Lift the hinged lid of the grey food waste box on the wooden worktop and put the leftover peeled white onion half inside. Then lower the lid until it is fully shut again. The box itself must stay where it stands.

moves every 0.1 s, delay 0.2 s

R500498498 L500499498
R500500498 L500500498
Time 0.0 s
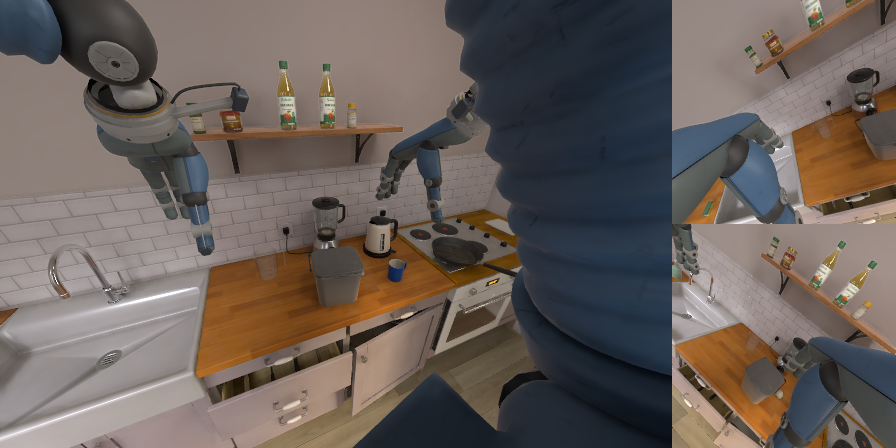C528 R548558389500600500444500583154t526483696i537667699m507668700r478668694e510453288 L429556353500600500556500417153t526517696i537333699m507332700r478331694e389462233

R500505498e498509506 L500505498e499510505
R499512498e498516505 L499512498e499517505
R499521498e498524505 L499521497e499525505
R499527498e499528506 L499528498e499529506
R500530498e499529507 L500531498e499531506
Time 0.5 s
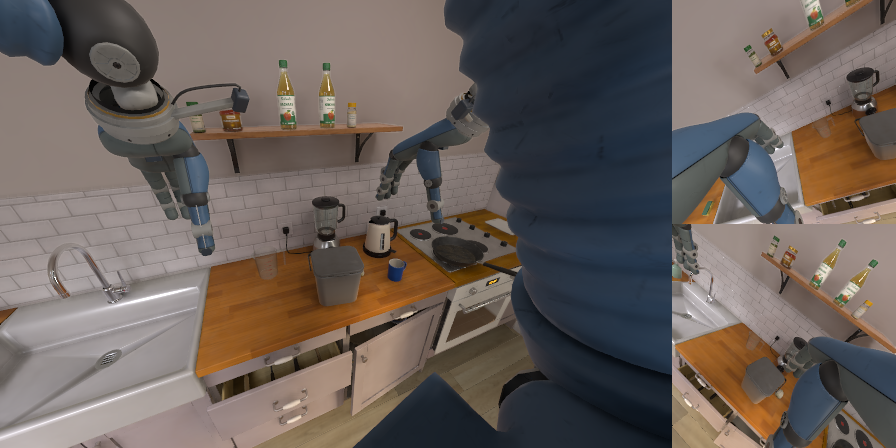C528 R548559389500600500444500583154t526483696i537667699m507668700r478668694e509454288 L429556353500600500556500417153t526517696i537333699m507332700r478331694e389464233

R500529497e499529506 L500529498e499531506
R500526498e499529505 L500526498e499530505
R500525497e498529505 L500525497e499530505
R500524497e498529505 L499525497e499530505
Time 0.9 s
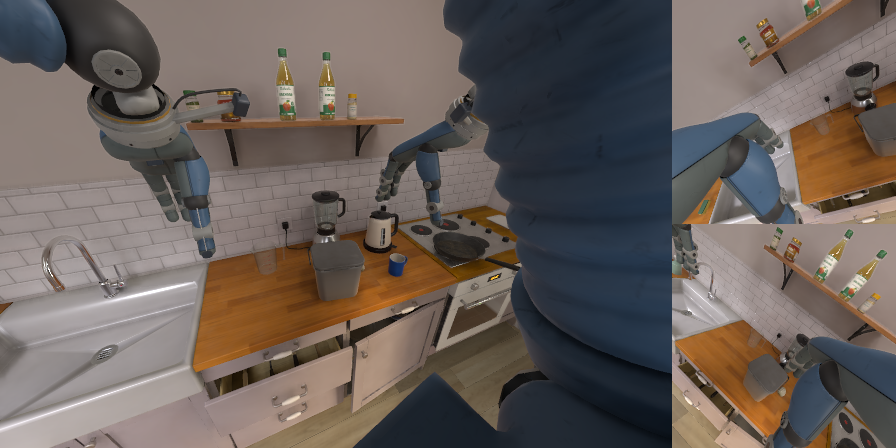C528 R548560389500600500444500583154t526483696i537667699m507668700r478668694e510454289 L429557353500600500556500417153t526517696i537333699m507332700r478331694e389464233

R500525497e498529505 L499525497e499530505
R500525498e499529505 L499525498e499530505
R500526499e499529505 L500526498e499531505
R500525499e499530505 L500526498e499531505
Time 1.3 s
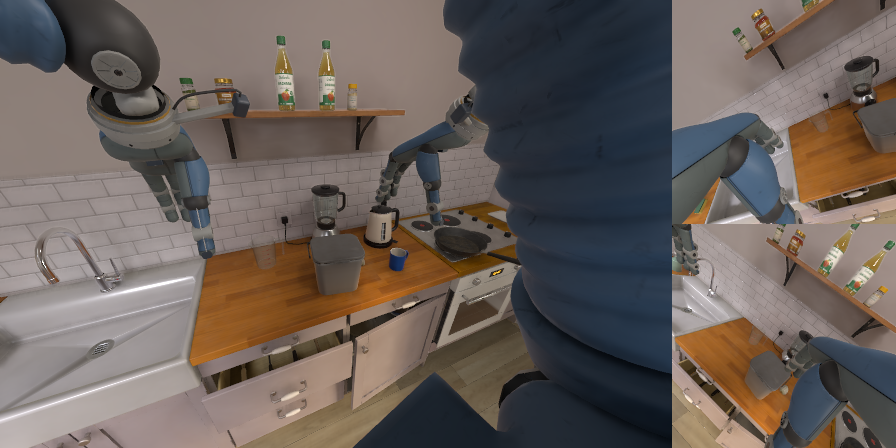C528 R548560389500600500444500583154t526483696i537667699m507668700r478668694e510454289 L429557353500600500556500417153t526517696i537333699m507332700r478331694e388464233

R500525498e498530505 L500526498e500531505
R499525498e498530505 L500526498e500531505
R499523497e498529504 L500523498e500530504
R499518498e498528502 L500518498e500528503
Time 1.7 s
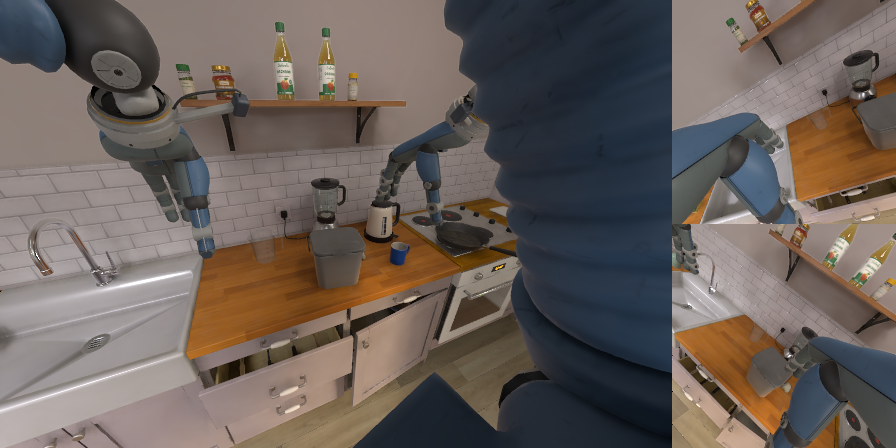C528 R548560389500600500444500583154t526483696i537667699m507668700r478668694e510454289 L429557353500600500556500417153t526517696i537333699m507332700r478331694e389464233

R500510498e498520502 L499511498e500520503
L499504498e499512504
hold
hold
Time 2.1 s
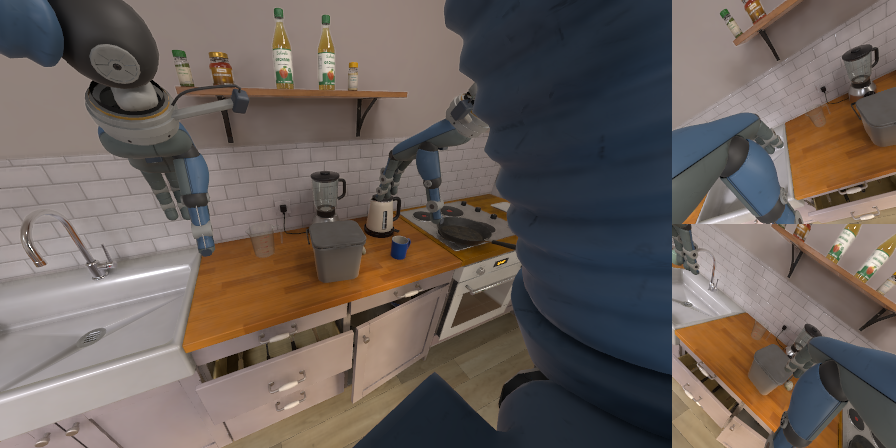C528 R548558389500600500444500583154t526483696i537667699m507668700r478668694e509453288 L429556353500600500556500417153t526517696i537333699m507332700r478331694e389463233

hold
hold
L500499498
hold
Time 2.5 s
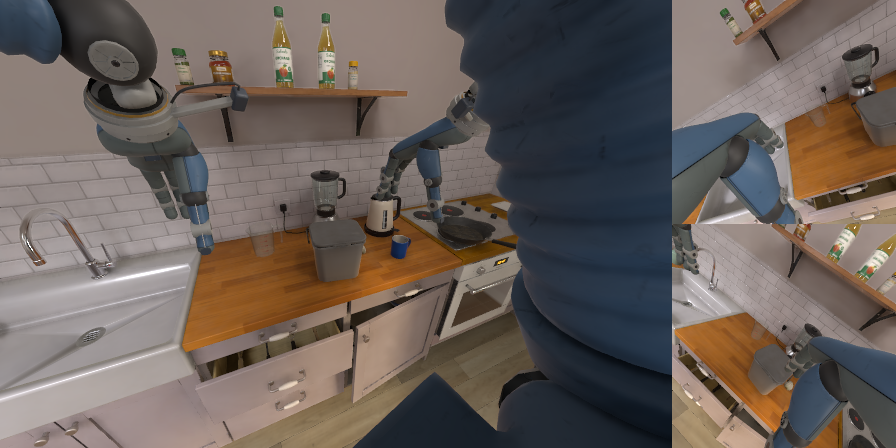C528 R548558389500600500444500583154t526483696i537667699m507668700r478668694e510453288 L429556353500600500556500417153t526517696i537333699m507332700r478331694e389463233

Ri501500500r500495501
Ri503500500m502500500r499464498
Ri504500500m503500500r501410469
Rm504500500r503406429
Rr505441419
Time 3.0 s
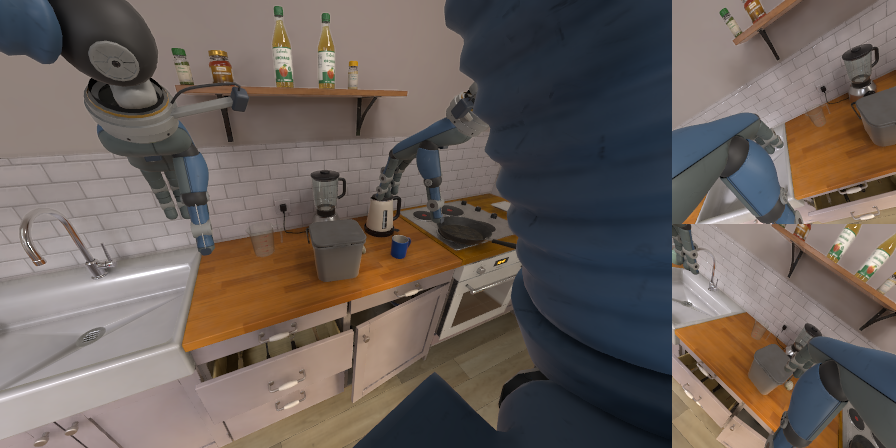C528 R548558389500600500444500583154t526483696i539667699m508668700r477644694e509453288 L429556353500600500556500417153t526517696i537333699m507332700r478331694e389463233

Rr503484445
hold
Rr500500494
R498499500t500505502i501491501m500494500 L502499499501500500500t500495501i500505501m500506500r500506500
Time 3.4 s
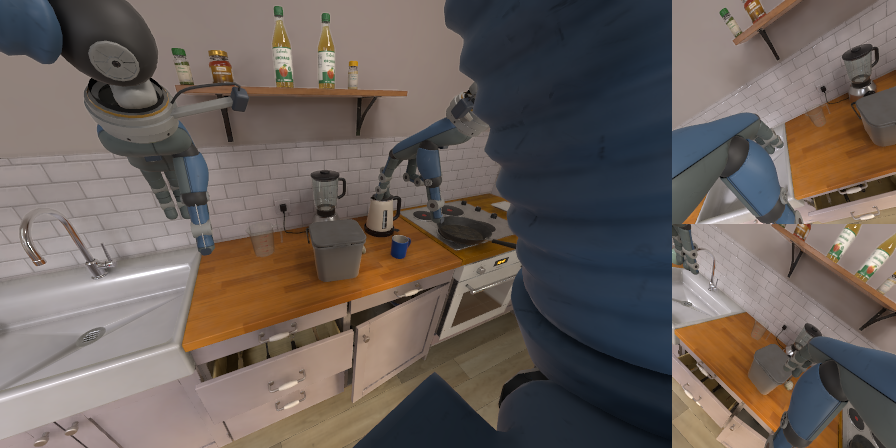C528 R548558389500600500444500583154t526482696i541667699m511668700r481565613e509453288 L429556353500600500556500417153t526517696i537333699m507332700r478331694e389463233

R494502507499501500500t500512502i501484501m500488500 L507502502504501501500t500489502i500512501m500512500r500512500
R489507516498502499500m500488500 L515505505507503502500t500489501i500512501m500512500r500512500
R481513529497504498500t500513500i500489500m500488500 L525510511512504504500t500487500i500512500m500512500r500512500
R475518540496505498500t500510500i500488500m500488500 L534514515516506505500t500489500i500511500m500512500r500512500
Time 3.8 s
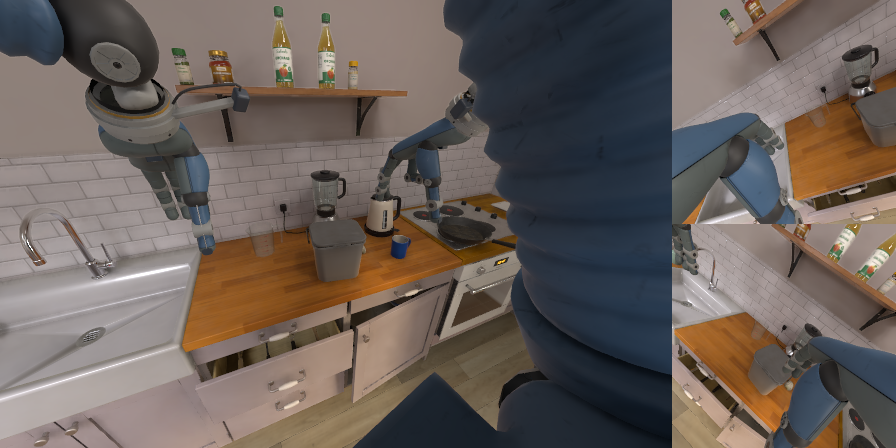C528 R547559390500600500444500583146t527488698i542657700m511662700r481565607e509453289 L429556353500600501556501417147t527512698i537339700m507338700r478338694e389462233

R470522548495506497500t500510500i500488500m500488500 L541517518519507506500t500488500i500511500m500512500r500512500
R468524551495506497500t500511500i500488500m500488500e488523541 L544518519521508506500t500487500i500511500m500512500r500512500
R467524552495507497500t500511500i500488500m500488500e494521540 L546519518521508506500t500488500i500511500m500512500r500512500
R467523552496507498500t500510500i500488500m500488500e503516539 L546519518521508506500t500489500i500511500m500512500r500512500
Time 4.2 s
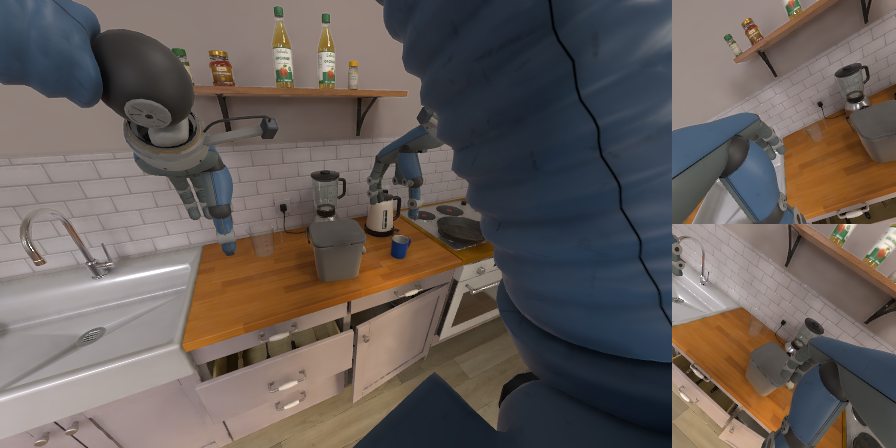C528 R539565404503600492450508586113t527504698i542640700m511644700r481565607e502461302 L440561361494598520549520415113t527495698i537357700m507356699r478355694e400459237

R466522553497507498500t500510500i500488500m500488500e501520541 L546520518521508505500t500490500i500511500m500512500r500512500
R466522553497507498500t500510500i500495500m500488500e496528543 L546521519521508505500t500490500i500512500m500512500r500512500
R465523553497506498500t500509500i500495500m500490500 L545521520521508505500t500490500i500512500m500512500r500512500
R466523554497507498500t500510500i500497500m500495500 L545522521521508505500t500491500i500512500m500512500r500512500
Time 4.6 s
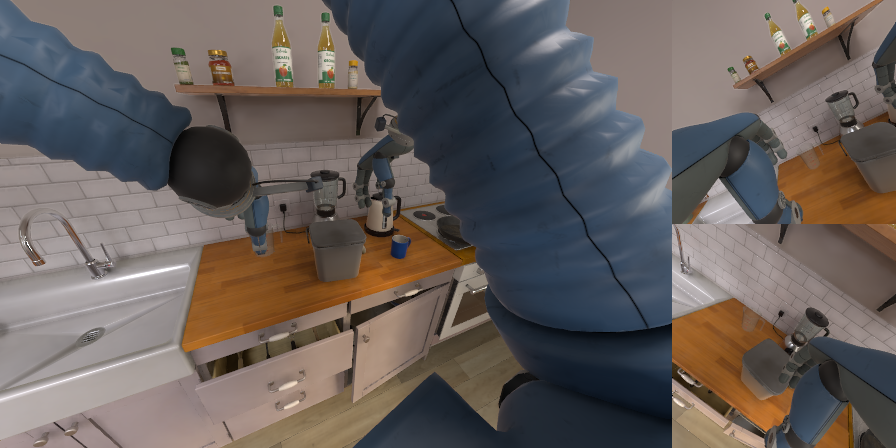C528 R530573419505599484456516588088t527515698i542626700m511631700r481565607e502465311 L453566368489591541541541419087t527482698i537369700m507369700r478369694e410459244

R466524554497507498500t500501500 L545521522521508505500t500491500i500513500m500512500r500512500e539538554
R467524553497507498500t500499500m500499500 L545522521521508506500t500491500i500506500m500505500r500505500e529549558
R467524552497506498500t500500499i500499500 L545522521521508506500t500490500i500506500m500505500r500505500e518562562
R467523552497506498500t500510499i499495499m500495499r500500497 L545522521522508506500t500499500m500502500r500503500e513571561
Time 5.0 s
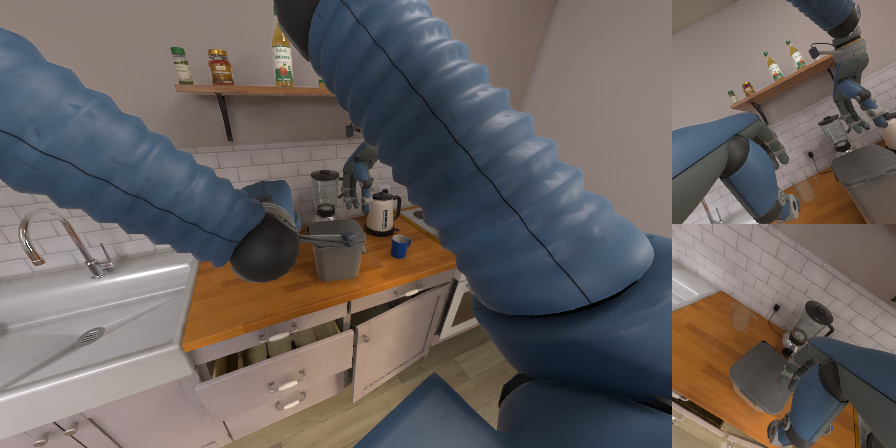C528 R519581436507597477464524590070t527526698i542621700m511622700r481565607e498478326 L468573376488577562530562428060t527471698i537384700m507384700r478384694e423467259

R467523552497507498500t500505500i500499500m500499500r501500500 L543523522521508505500t500501500i500502500m500501500r500501500e518572555
R468522550497507498500t500506500i500498500m500497500r500500499 L541523522521508505500t500499500i500502500m500501500r500501500e515577550
R473520544498506499500t500499500i500503500m500502500r500500502 L537523521519507505500t500489498i500505498m500503499e506579544
R478516537498505499500i500502500 L533522520517506504500t500495500i500500499m500502500e492585539
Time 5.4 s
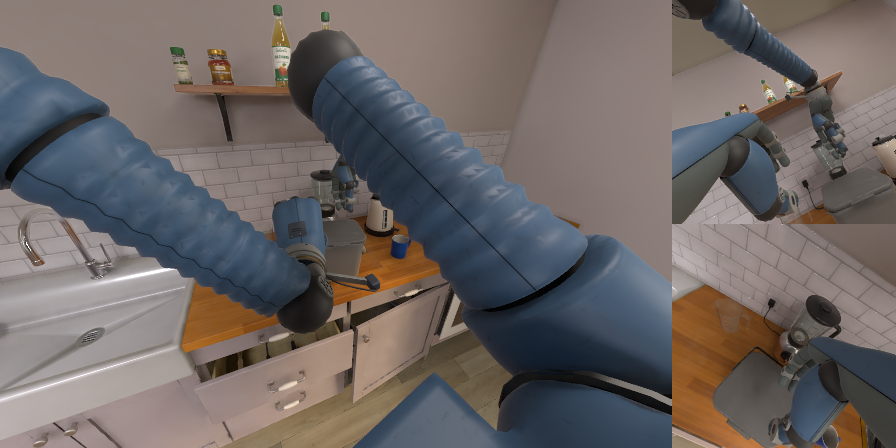C528 R508589454508595470471531591063t527530698i541618699m511619699r482565605e498495341 L483579385489560580519580443050t527465698i537390700m507389700r478389694e430487277

R480514530499504500500m500502500r500500501 L529522519515506504500t500495499i500502499e483588533
R484510524500503500500 L526525520515506503500t501493499i500504500m500502500e481594528
R487507518500503500500 L524527521515506504500t500499500i500499501m500501500e483597522
R491505513 L522530523515506503500t499503501i500497501m500499500e487600516
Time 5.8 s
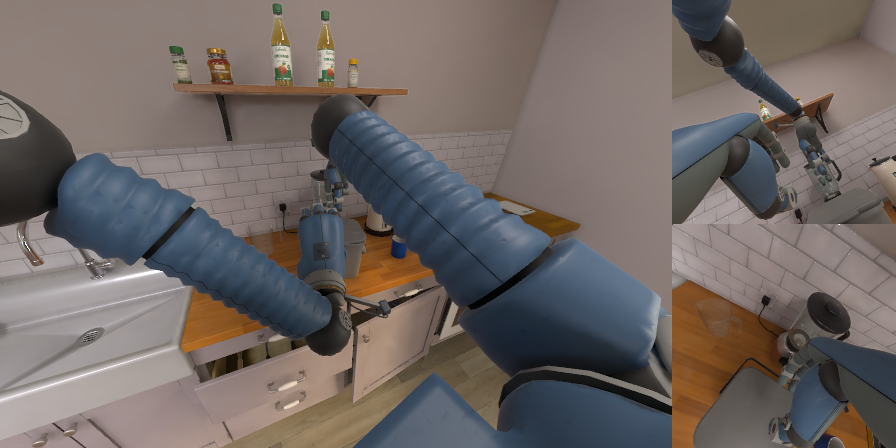C528 R498596468509593464479537590065t527529698i542621700m511621699r482565607e506514357 L496587393493541591509591460041t527458697i537392699m507390699r478389694e430519292

Re523525520 L520534525513505503500e490599509
L517538526512505503500e493598502
R500498498 L513542527510505503500t500501500e500597497
L509547528509504502500e504596490
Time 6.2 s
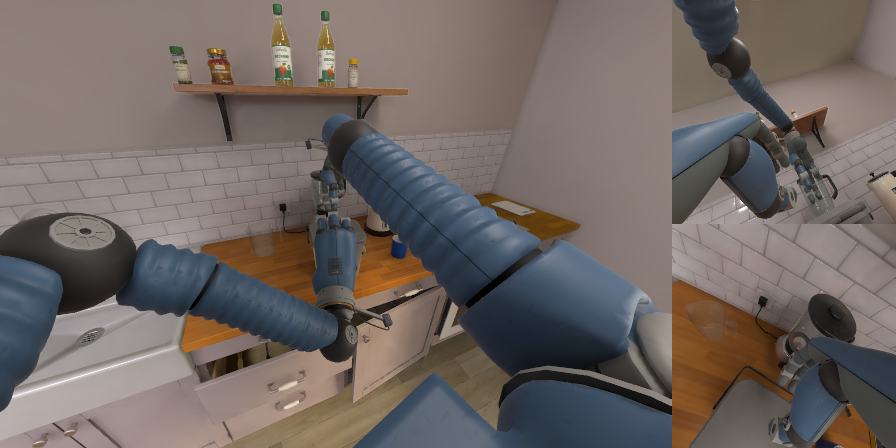C528 R495599473509592463481538590066t527529698i542621700m511621699r482565607e510520361 L504595401496527596504596473042t526459698i537391700m507390699r478389694e427543296

L503545526506503502500e506584487
L498540521e507567487
L495527513e504543490
R500498495 L495514506500501500500
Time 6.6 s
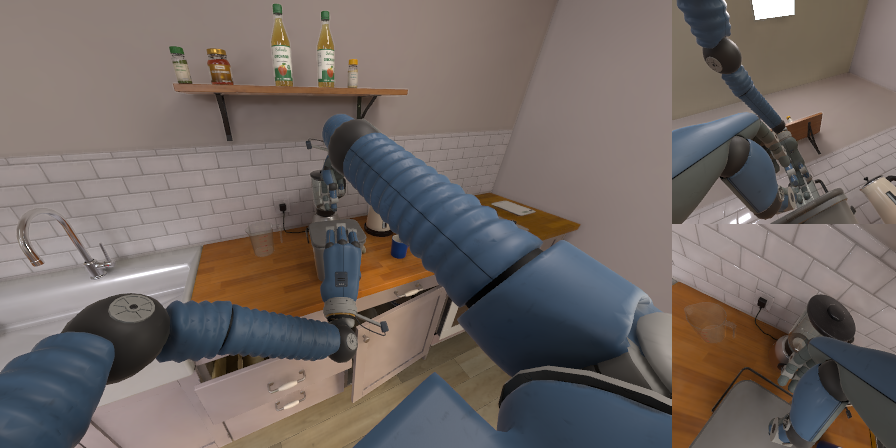C528 R495599474508593464481537591066t527529698i542621700m511621699r482565607e510519361 L509608411499517599501599483043t526460698i537391700m507390699r478389694e428572294

hold
hold
hold
hold
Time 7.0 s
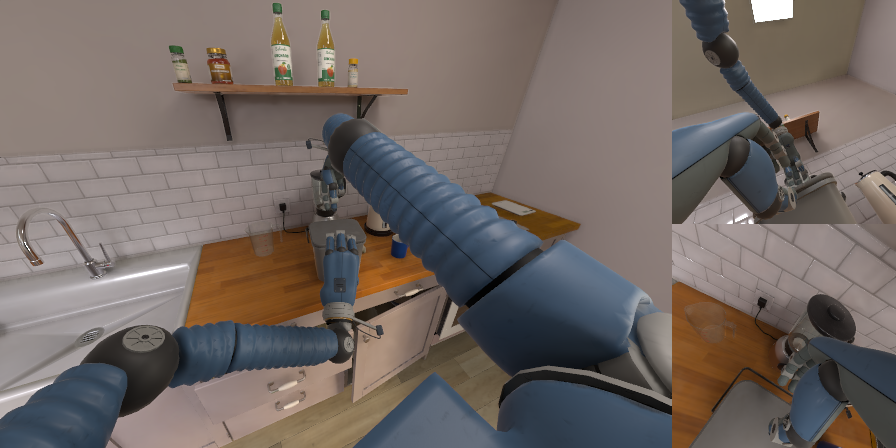C528 R495599474508593464481537591066t527529698i542621700m511621699r482565607e510519361 L508615415500515599500599485043t526460698i537391700m507390699r478389694e429582292

hold
hold
L499497497
L499496496
hold
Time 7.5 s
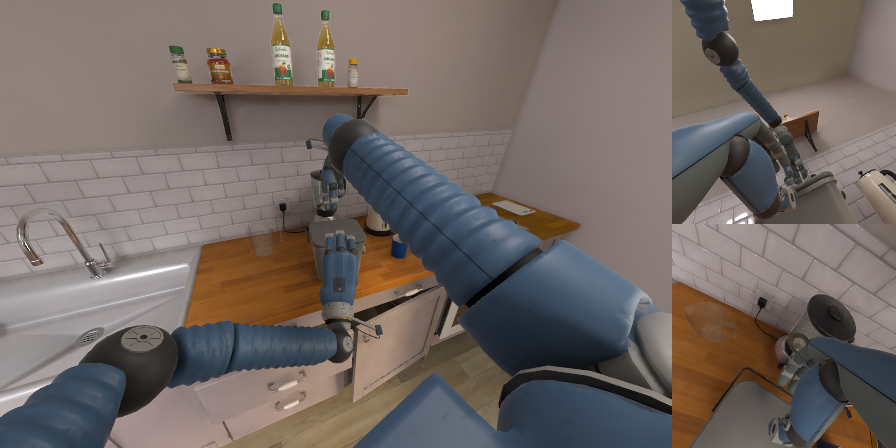C528 R495599474508593464481537591066t527529698i542621700m511621699r482565607e510519361 L508615415500516599500599484043t526460698i537391700m507390699r478389694e428582292

hold
hold
R500507496 L499498504501500500500e507509498
R501517496 L497498510502500500500e508515496
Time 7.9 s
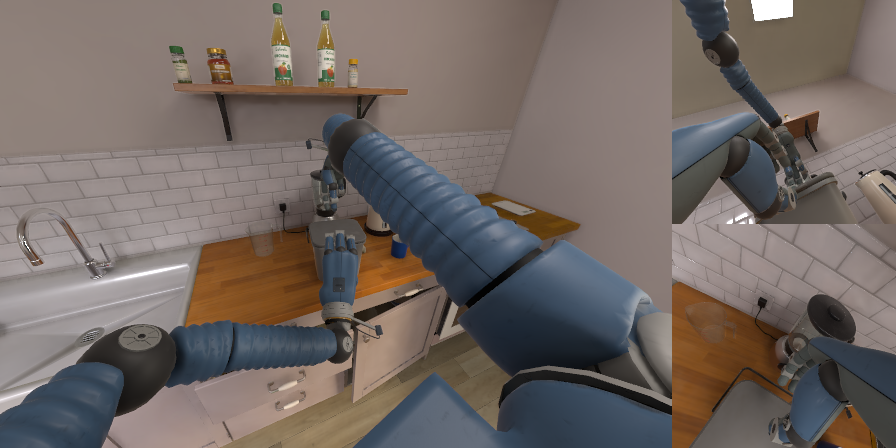C528 R495599474508593464480537591066t527529698i542621700m511621699r482565607e510519361 L508615414500516599500599484043t526460698i537391700m507390699r478389694e428582292

R500528495 L496498516e509520494
R501534495 L495499520e509521493
R501530493 L495497519e509519494
R501523490 L495497515e508516495
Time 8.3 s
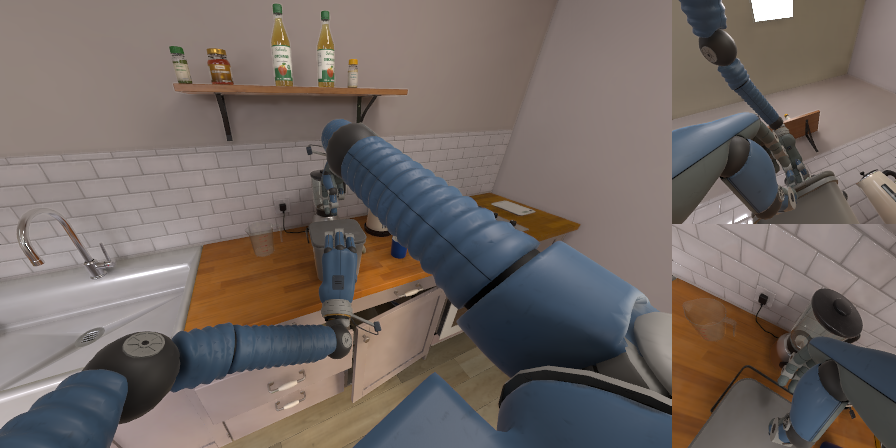C528 R495607473508593463481537591066t527529698i542621700m511621699r482565607e509522361 L507615420500514599500599486043t526460698i537391700m507390699r478389694e429586290

R501513489 L496493509e506512496
R501506489e500515504 L497491505e504510496
R502502487 L497491506e506510497
R503502483 L497494509e509510497
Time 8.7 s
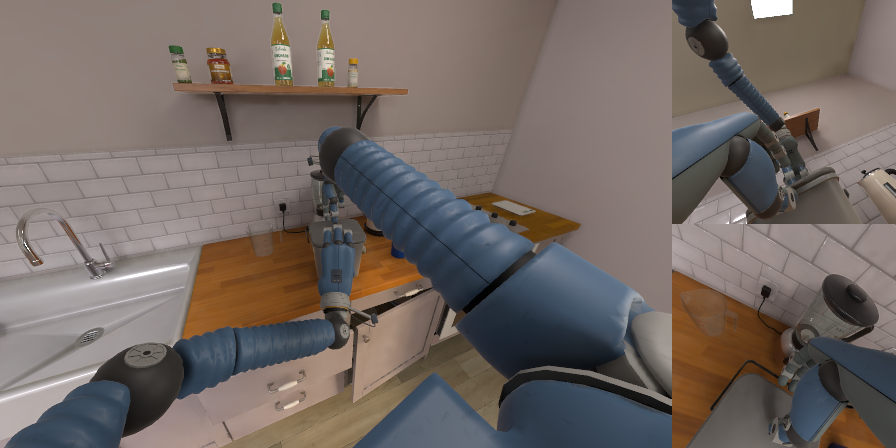C528 R496613471508593463480537591066t527529698i542621700m511621699r482565607e506523359 L506614424500514599500599486043t526460698i537391700m507390699r478389694e430589289

R504503479 L496497512499501500500e509506498
R504502477i500497500 L495496514496500500500
R504503479i500494500m500494500 L493494516492500500500
Ri499489499m500488499 L492492517487499500500
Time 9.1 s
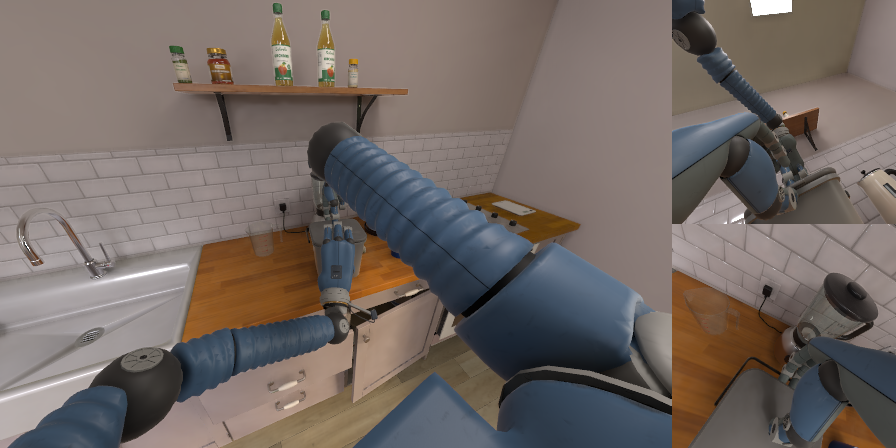C528 R497614468507594466480535592074t527529698i542629700m511630700r482565607e499519354 L506614427501517598500598483044t529460698i537391700m507390699r478389694e429591289

Ri499485499m499483498 L492492517485499501500t495498500
Ri499482499m499480498 L491491518484499501500
R503505488i498480498m499478497 L492492518484499501500t493496501
Ri498479498m499477497 L491492518484499501500t492495500
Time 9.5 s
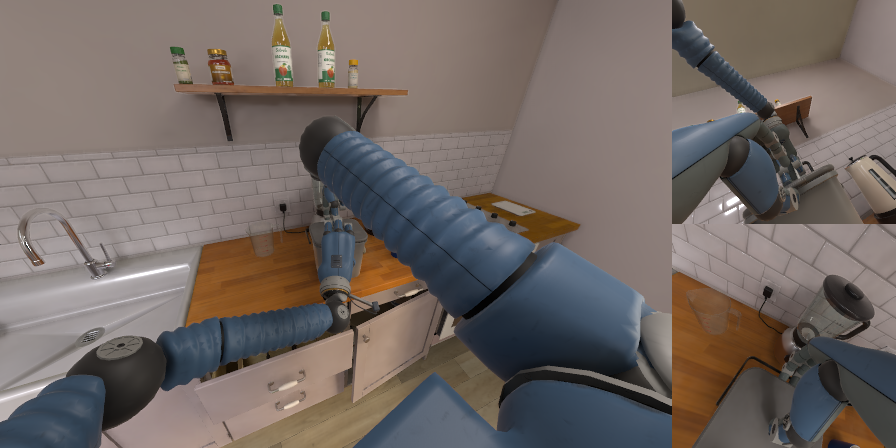C528 R497614467507594468480533592077t527529698i543631700m512633701r482565607e498518353 L507613429501534594500594466046t531463698i537391700m507390699r478389694e424586290

Ri498479498m499476497 L491493517485499501500t492493500
Ri498478498m498475496 L490494516486499501500t492491499e504483506
Ri498478497m498475495 L490495514492499501500t491490499e505492503
Ri498478497m499475495 Lt491487498
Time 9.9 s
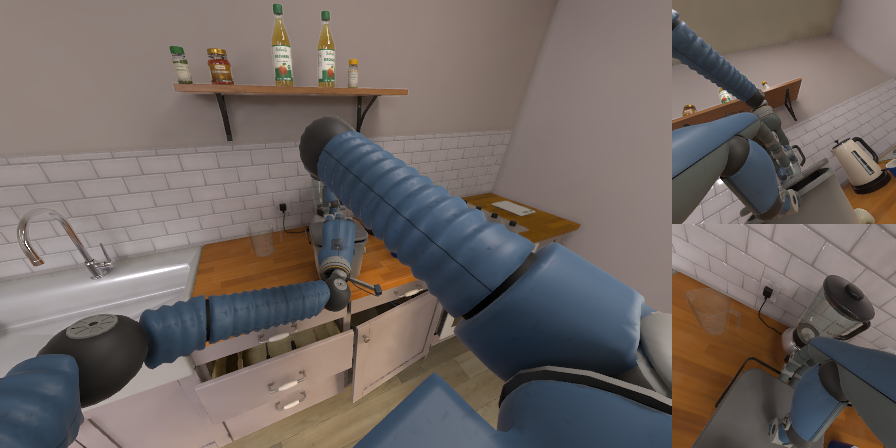C528 R497614467507594468480533592072t527529698i542626700m512627701r482565607e498518353 L507612431502557582500582443051t529467699i537391700m507390699r478389694e419574292

Ri498479497m499476495 Lt491484498
Ri498480497m499477495 L489499511505498502500t491482497
Rm499477495 L489499511505498502500t491480497
Ri498481497 Lt492478496
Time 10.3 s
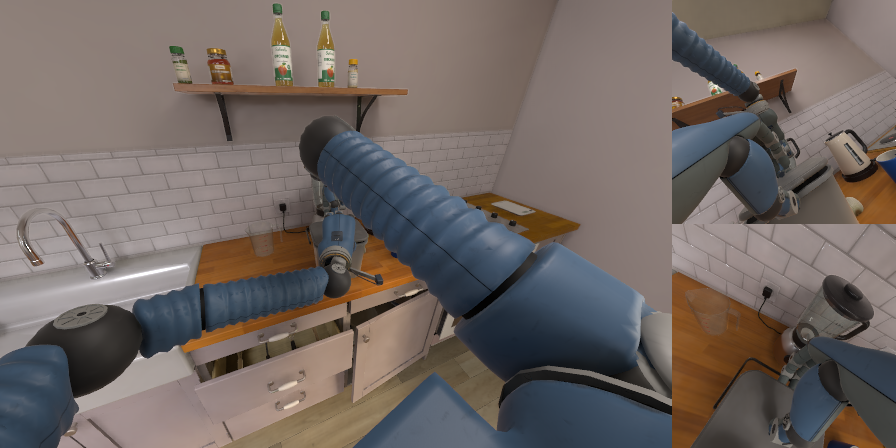C528 R497614467507594468480533592067t527529698i542622700m511623700r482565607e497518353 L508612431502562578500578438053t528469699i537391700m507390699r478389694e418572292

Rm500477494 L488499512t492477496
Lt493476496
R502504489 L488499510t493475495
R501503495 L489498505t493473495
R500501501i499482497m499478494 L490499501504499502500t494472495
